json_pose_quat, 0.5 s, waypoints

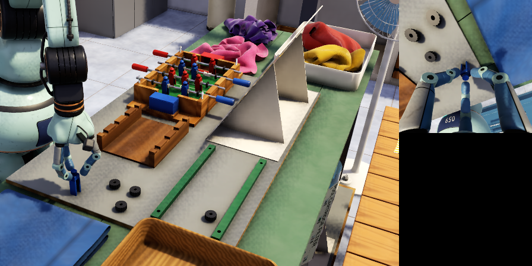R 302 -256 78, -1 0 -100, -87 -50 1, 24, tips 0 -20 147, 17 10 146, -18 10 147. Base. Camera 885 -962 726, -32 79 -52, 91 41 6
{"arm": {"position": [0.302, -0.256, 0.078], "rotation": [0.004, 0.865, -0.501, -0.002], "gripper": 0.024, "thumb": [0.000, -0.020, 0.147], "index": [0.017, 0.010, 0.146], "middle": [-0.018, 0.010, 0.147]}, "base": [0.000, 0.000, 0.000]}

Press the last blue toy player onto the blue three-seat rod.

{"arm": {"position": [0.302, -0.256, 0.077], "rotation": [0.004, 0.865, -0.501, -0.001], "gripper": 0.014, "thumb": [0.000, -0.014, 0.147], "index": [0.013, 0.008, 0.146], "middle": [-0.014, 0.007, 0.147]}}
